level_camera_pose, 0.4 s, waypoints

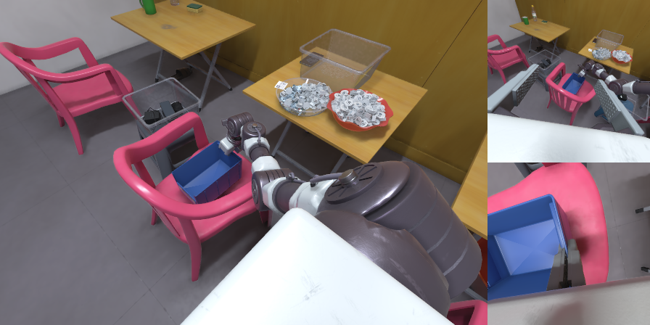R -63 740 637, -24 94 24, 70 0 71, 2. L -334 163 166, 24 36 90, 94 15 -31, 104. Camera 1115, 0 78 62, 100 0 0
R484685409476594524570500571002 L416541292524536590594515469104

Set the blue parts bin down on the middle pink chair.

R483689408475594523570501571000 L416541291524536590594515469104
